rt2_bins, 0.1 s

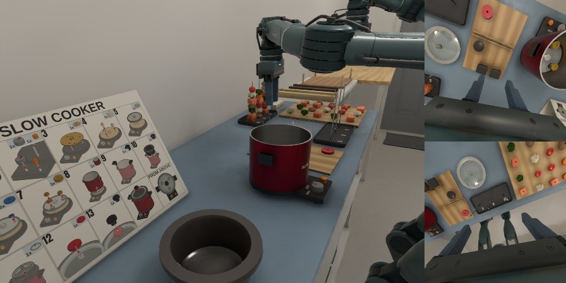R 415 -73 285, 0 0 -100, 0 -100 0, 110. L 530 230 187, -5 -1 -100, -27 96 1, 45. Base. Camera 73 949 399, 66 -64 -38, -71 -70 -4

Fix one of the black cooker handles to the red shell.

0 128 128 128 128 128 128 0 135 121 113 128 129 122 151 128 128 128
